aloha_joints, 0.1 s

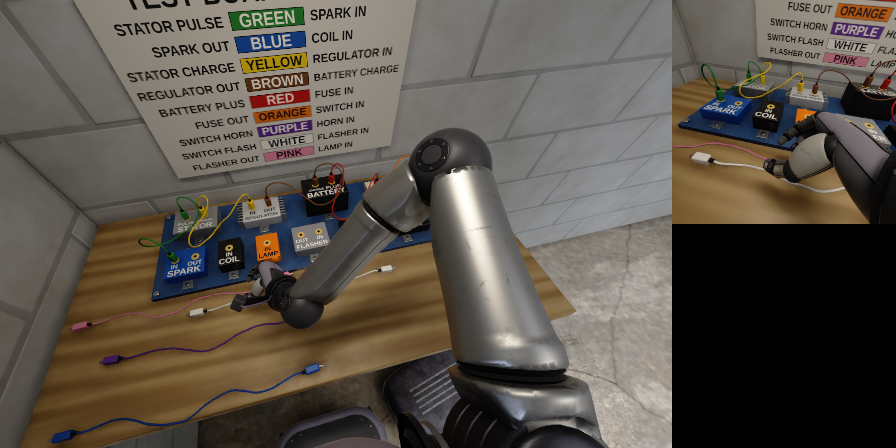R joints 111 14 41 126 11 56 3, 427 97 68, 14 66 -73, 98 -20 0, 14, tips 12 20 104, 13 58 105, 5 36 62, -8 34 55. Torso joints 800. Base. Head -14 52. Camera 124 -19 617, 60 -15 -78, -25 -97 0
[1.943, 0.237, 0.722, 2.203, 0.185, 0.984, 0.058, 0.18, 0.012, 0.020, 0.104, 0.013, 0.058, 0.105, 0.005, 0.036, 0.062, -0.008, 0.034, 0.055, 0.800, 0.000, 0.000, 0.000, -0.248, 0.899]

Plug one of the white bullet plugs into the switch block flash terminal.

[1.878, 0.068, 0.781, 2.035, 0.211, 0.892, 0.016, 0.18, 0.012, 0.020, 0.104, 0.013, 0.058, 0.105, 0.005, 0.036, 0.063, -0.008, 0.034, 0.055, 0.800, 0.000, 0.000, 0.000, -0.248, 0.899]
